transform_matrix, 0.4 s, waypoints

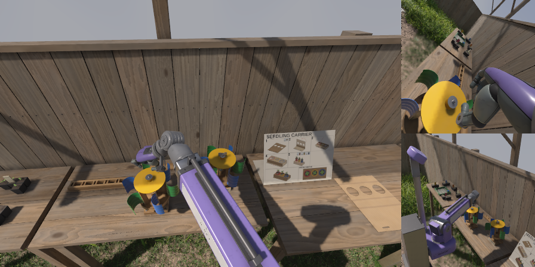R 551 310 290, 15 7 -99, 30 95 12, 20, tips 17 21 105, 17 75 105, 6 36 86, -8 31 78, -18 32 70. Base. Camera 40 159 875, 77 -12 -63, -15 -99 0
matrix: -0.941 0.303 0.152 0.551 0.316 0.946 0.074 0.310 -0.122 0.118 -0.986 0.290; gripper: 0.020; thumb: 0.017 0.021 0.105; index: 0.017 0.075 0.105; middle: 0.006 0.036 0.086; ring: -0.008 0.031 0.078; little: -0.018 0.032 0.070
base: 0.000 0.000 0.000

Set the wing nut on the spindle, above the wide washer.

matrix: -0.941 0.302 0.151 0.551 0.316 0.946 0.075 0.310 -0.120 0.118 -0.986 0.293
